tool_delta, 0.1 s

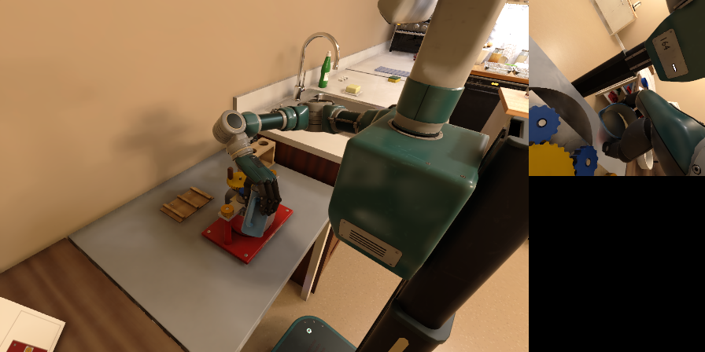R 18 464 512, -4 93 -36, 88 -14 -46, 53, tips 15 14 125, 21 81 126, 4 82 126, -13 74 121, -28 76 109. Base. Camera 627, 4 58 81, 100 -7 0

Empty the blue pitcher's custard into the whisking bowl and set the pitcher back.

R501500496499489499485t502537490i499478496m501487497r500497499l500500500
